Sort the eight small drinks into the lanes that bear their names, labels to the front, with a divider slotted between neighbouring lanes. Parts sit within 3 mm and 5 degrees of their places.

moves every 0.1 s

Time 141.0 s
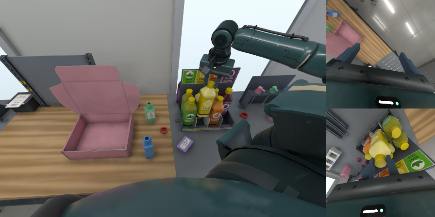C545 R554585370509598518411500546032e608537315 L382491254500600500418500442110e409472194 E464546

hold
R500501501
R501506503
R501514504499500500500
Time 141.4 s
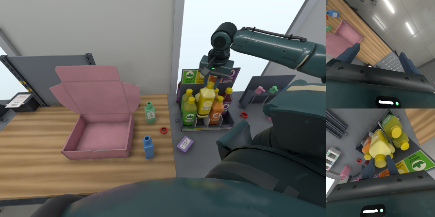C545 R554587371509598518411500546032e608537315 L382491254500600500418500442110e409472194 E464546

R500523502
R500529500
R500531499
R500528499
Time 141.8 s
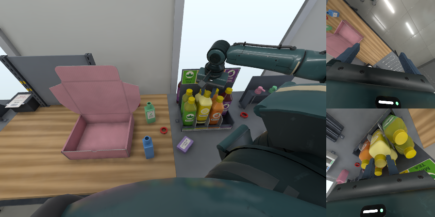C545 R554601372509598518411500546032e607537316 L382491254500600500418500442110e409472194 E464546

R500521499
R500513499
R500508499
R500504500
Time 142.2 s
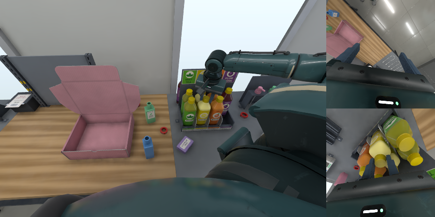C545 R554607372509598517411500546032e606538317 L382491254500600500418500442110e409472194 E464546

R500501500
hold
hold
R500500499500500500520
hold
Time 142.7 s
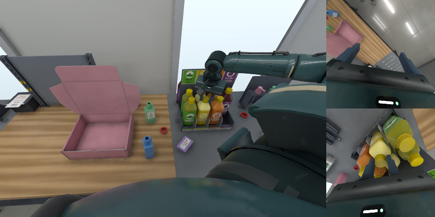C545 R554608372509598518411500546033e606538317 L382491254500600500418500442110e409472194 E464546

hold
R500500500
hold
hold
R500495500
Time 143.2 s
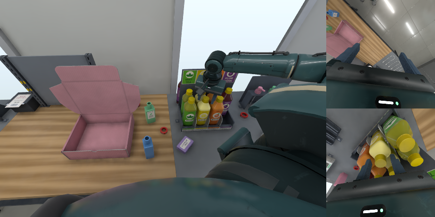C545 R554608372509598518411500546052e606538317 L382491254500600500418500442110e410472194 E464546

R500486500
R500481500500498500500
R499481501499494500500
R497480502498487501500
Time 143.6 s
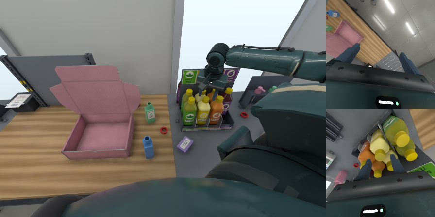C545 R554601372509598518409500542052e607537316 L382491254500600500418500442110e410472194 E464546

R496477502497480501500
R496473503496475501500
R496470503495472501500
R496469503494470500500
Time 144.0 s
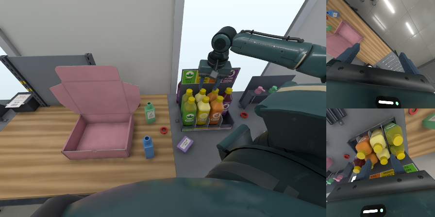C545 R552589373501599514400500507052e607537316 L382491254500600500418500442110e409472194 E464546

R495469504495469500500
R494472506495468499500
R494478510495469498500
R493485515495470498500e482491518
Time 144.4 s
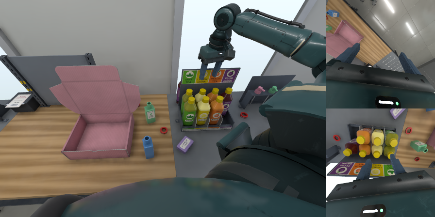C545 R550577376498600505408500460052e603535321 L382491254500600500418500442110e409472194 E464546

R491491520496469497500e479488520
R490496524497469497500e476487520
R490499526497469497500e474490521
R489499528497469496500
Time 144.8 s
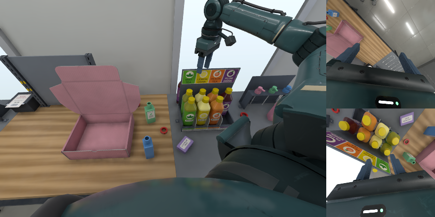C545 R546574386501600499437500423052e593530330 L382491254500600500418500442110e410472194 E464546

R489501527498469495500
R490501527499469496500
R490500528499469496500
R490500529499469495500
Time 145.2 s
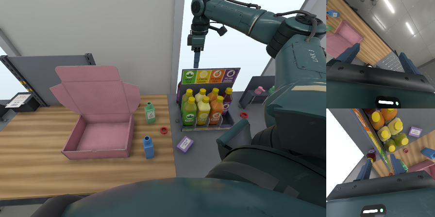C545 R541574399509600498479500402052e579527339 L382491254500600500418500442110e409472194 E464546

R489500529500468495500
R489501529501468495500
R489500529502469496500
R491504527502472496500e472498507
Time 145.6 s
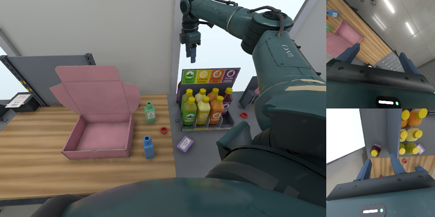C545 R536574411515599504526500404052e564527344 L382491254500600500418500442110e410472194 E464546

R492511523502476496500e477501505
R494521517502482497500e485507504
R496535511501488499500
R498542506501494500500
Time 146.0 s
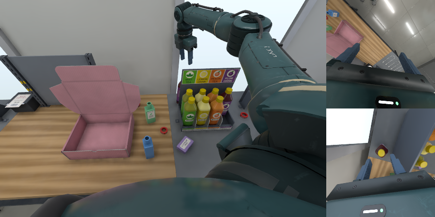C545 R534583419518598510552499415052e557530346 L382491254500600500418500442110e410472194 E464546

R500544502
R500538500
R500527500500500500500
R500516500
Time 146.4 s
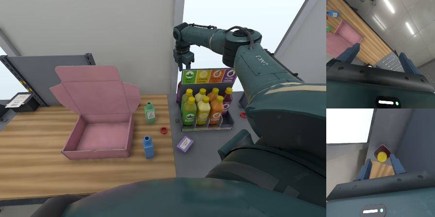C545 R533598420518598511554500416052e556537346 L382491254500600500418500442110e409472194 E464546

R500507500
hold
hold
R499508498
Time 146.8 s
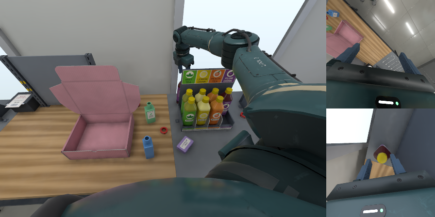C545 R534602420518598511554500416052e555538346 L382491254500600500418500442110e409472194 E464546

R499516496
R499519497
R500517499
R500510500
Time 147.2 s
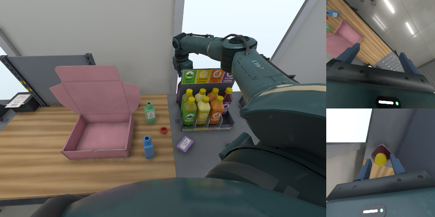C545 R533608419518598511554500416052e556541346 L382491254500600500418500442110e409472194 E464546

hold
hold
hold
R500500500500500500460
R500500500500500500460
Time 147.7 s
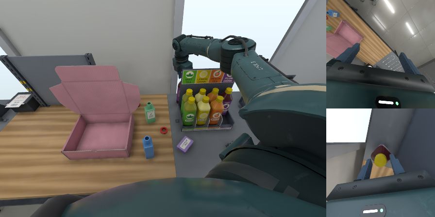C545 R533610419518598511554500416045e555542346 L382491254500600500418500442110e410472194 E464546

R500500500500500500460
R500500500500500500460
hold
hold
R500495500
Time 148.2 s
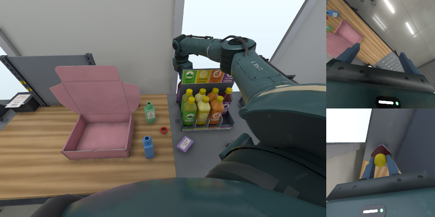C545 R533610419518598511554500416032e555542346 L382491254500600500418500442110e410472194 E464546

R499487500
R493479500500501500500
R482476498501504500500e490486502
R470472495501506500500
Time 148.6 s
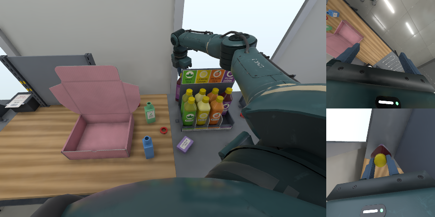C545 R531604418518598510553500415032e554538346 L382491254500600500418500442110e409472194 E464546

R459468493500508500500
R457468487500510500500
R463471477501511500500
R476478466500510500500
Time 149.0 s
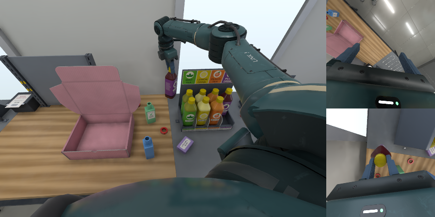C545 R513591412520598508539500408032e546533347 L382491254500600500418500442110e410472194 E464546

R488486456500509501500e529489498
R497492449500509500500e536491496
R502495442499509500500e537492494
R504496439499509500500
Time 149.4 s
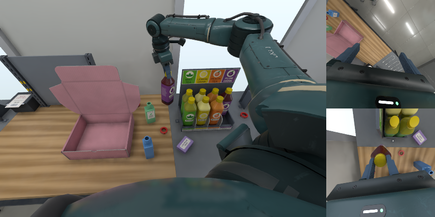C545 R509586394520598506528501404032e560528345 L382491254500600500418500442110e409472194 E464546

R505497437499509500500
R506496437499509500500
R506497437499509500500
R509497440499509500500e522499492
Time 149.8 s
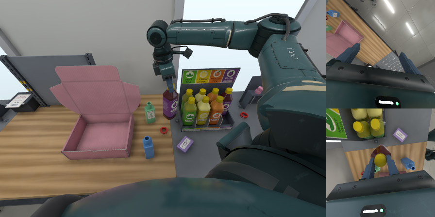C545 R511585364521598503513500401032e572529342 L382491254500600500418500442110e409472194 E464546

R517497446499510500500e524499490
R528498457499510500500e531504486
R543498471499510500500e541507478
R553498485499510500500
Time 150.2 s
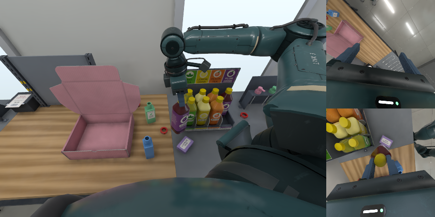C545 R523585345520598500497500400032e586530335 L382491254500600500418501442110e410472194 E464546

R559499495500509500500
R562499500500508499500
R561498503499508499500
R562498503499509500500
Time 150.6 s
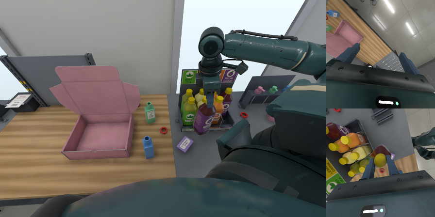C545 R549585344520598497484500401032e607537316 L382491254500600500418500442110e409472194 E464546

R562499503500509500500
R560499504500508499500
R558499508500509499500e517497463
R552498516500510500500e511484476
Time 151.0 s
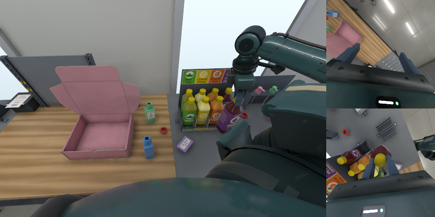C545 R576586346519598494470500404032e618540297 L382491254500600500418500442110e409472194 E464546

R540497529500511499500e502485498
R525498540500511499500
R510499546500510500500
R501499544501509500500
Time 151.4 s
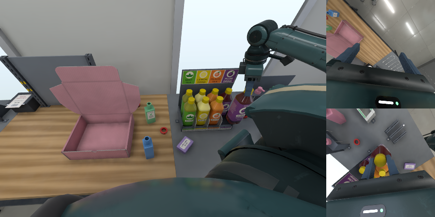C545 R588585361518598490455499411032e615536302 L382491254500600500418500442110e409472194 E464546

R498498532501506499500
R498498520500504500500
R498498509500502500500
hold
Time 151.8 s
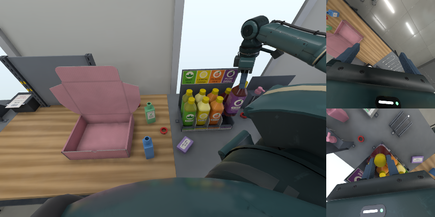C545 R588585371518598489449500414032e611536310 L382491254500600500418500442110e409472194 E464546

R499498500
hold
R499500501
R498504504
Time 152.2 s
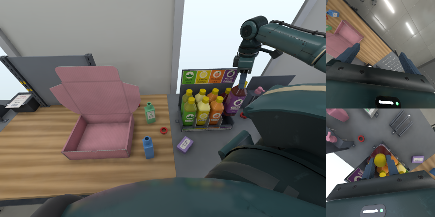C545 R588586371518598489449500414032e611536310 L382491254500600500418500442110e409472194 E464546

R497511505500499500500
R497520503
R499528501
R500532500
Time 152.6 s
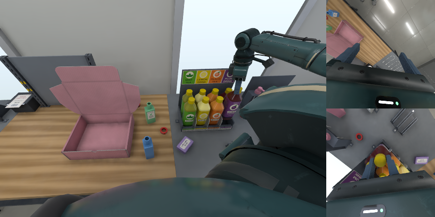C545 R587597373518598490449500414032e610536311 L382491254500600500418500442110e409472194 E464546

R500531499
R500524499
R500517499
R500511500
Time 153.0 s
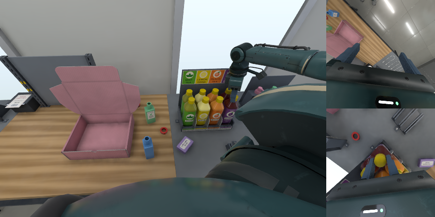C545 R587607373518598489449500414032e609536313 L382491254500600500418500442110e409472194 E464546

R500506500
R499502500
hold
hold
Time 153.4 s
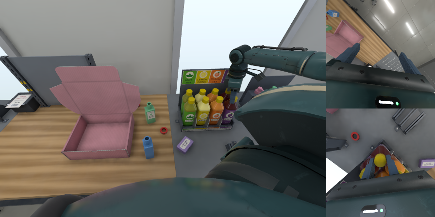C545 R587609373518598489449500414032e609537314 L382491254500600500418500442110e409472194 E464546

hold
R500501500500500501514
hold
hold
hold
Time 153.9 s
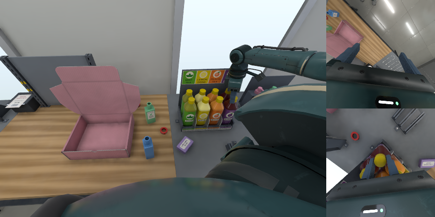C545 R587609373518598490449500414032e609537313 L382491254500600500418500442110e409472194 E464546

hold
hold
R500497500
R500489500
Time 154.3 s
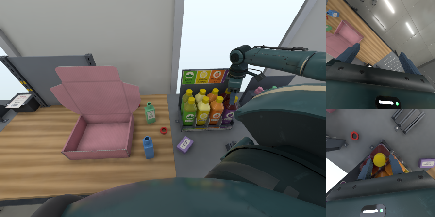C545 R587608373517598489449500414046e609537313 L382491254500600500418500442110e409472194 E464546

R500482499500501500500
R498481497501503501500
R495482494502506502500
R490483488503511504500
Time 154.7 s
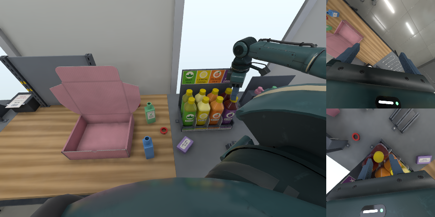C545 R586601372516598490447500415046e611536311 L382491254500600500418500442110e409472194 E464546

R486482483504516506500e511501482
R482478477506522507500e514503477
R480476476507524507500
R482478479506521506500
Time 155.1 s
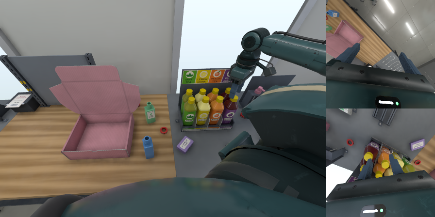C545 R579591363504600497423501437046e616536301 L382491254500600500418500442110e409472194 E464546

R486483483505517505500
R491489489504512503500
R495493493503508502500
R497497497
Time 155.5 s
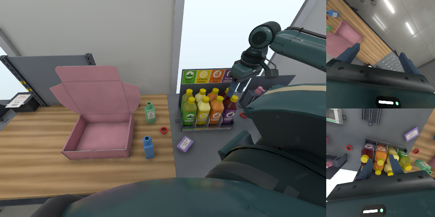C545 R574585357498600503412500453046e619536295 L382491254500600500418500442110e409472194 E464546

hold
hold
hold
hold
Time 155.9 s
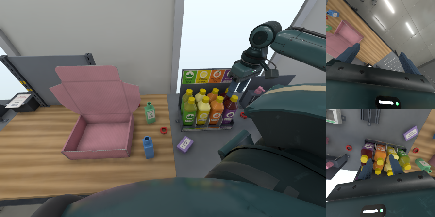C545 R574585357498600503411500454046e619536295 L382491254500600500418500442110e410472194 E464546

hold
hold
hold
hold
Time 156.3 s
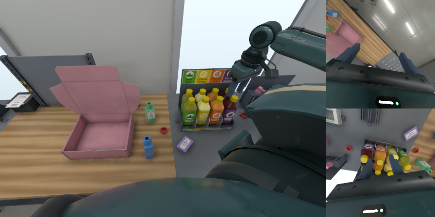C545 R574585357498600503411500454046e619536295 L382491254500600500418500442110e409472194 E464546

hold
hold
hold
hold
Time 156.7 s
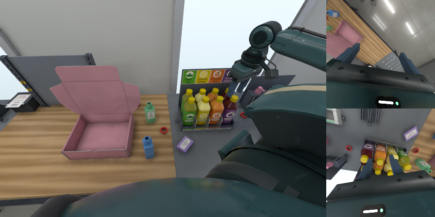C545 R574585357498600503411500454046e619536295 L382491254500600500418500442110e409472194 E464546

done
